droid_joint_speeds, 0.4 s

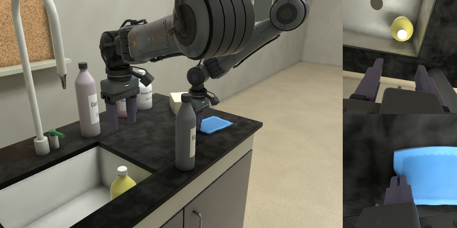R joints -7 3 -9 64 -4 -56 13, 308 -219 22, 0 0 -100, -1 -100 0, 2. L joints -19 5 -19 102 14 -82 6, 296 162 179, 0 0 -100, 0 -100 0, 55. Torso joints 786. Base. Camera -273 632 503, 59 -71 -39, -77 -64 0

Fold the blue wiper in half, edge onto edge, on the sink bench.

[0.00, 0.00, 0.00, 0.00, 0.00, 0.00, 0.00, 0.70, 0.00, 0.00, 0.00, 0.00, 0.00, 0.00, 0.00, 0.42, 0.000, 0.000, 0.000, 0.000]
